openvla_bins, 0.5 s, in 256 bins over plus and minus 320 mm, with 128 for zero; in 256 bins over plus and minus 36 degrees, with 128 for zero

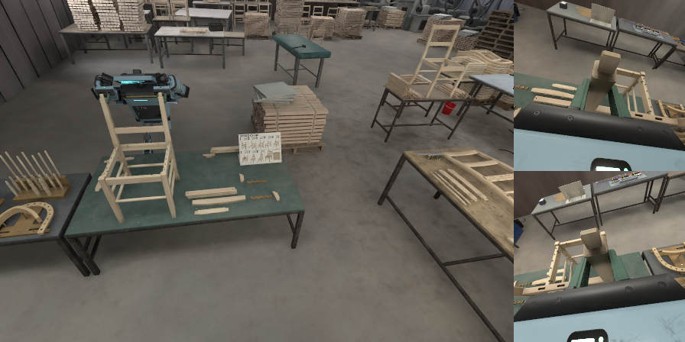R -1056 -479 1742, 14 91 -39, -98 8 -17, 34. L -683 -503 1808, 14 91 -40, -98 8 -16, 34. Base. Camera 2130, 4 -77 -64

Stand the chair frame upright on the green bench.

128 128 128 129 128 128 154 128 128 128 128 128 128 149 128 128 128
